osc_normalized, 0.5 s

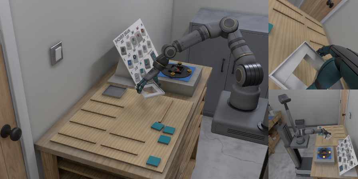R 512 75 103, 0 0 -100, 68 74 0, 81, tips 13 -22 97, 17 99 98, 3 99 100. Base. Camera 79 1462 947, 30 -81 -50, -93 -36 2

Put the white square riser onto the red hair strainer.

[-0.126, -0.707, 0.151, -0.008, -0.006, -0.533, -1.00, -0.005, -0.007, 0.001, 0.000, 0.000, 0.000, 0.000, 0.000, 0.000, 0.000, 0.000, 0.000]
